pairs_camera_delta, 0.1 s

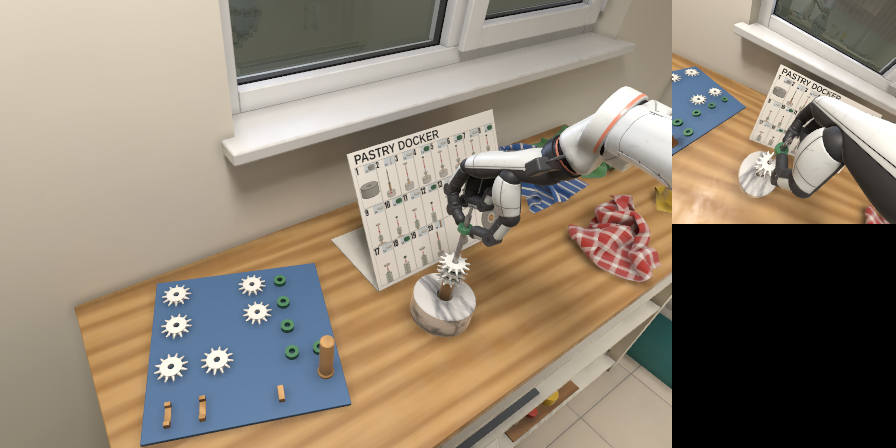R 228 12 773, -20 80 56, -46 -59 67, 9, tips 24 45 154, 25 86 157, 9 64 89, -15 60 79, -32 60 73. Base. Camera 725, 4 -76 -65

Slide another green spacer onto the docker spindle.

position x=-1 y=+31 z=+26 rotation rx=-1.5 ry=-2.4 rz=+2.7 grip=-9 thumb thumb_x=+0 thumb_y=+4 thumb_z=-1 index index_x=+0 index_y=-4 index_z=-1 middle middle_x=+0 middle_y=+0 middle_z=+0 ring ring_x=+0 ring_y=+0 ring_z=+0 little little_x=+1 little_y=+0 little_z=+0 | base forward=+0 left=+0 turn_left=+0.0
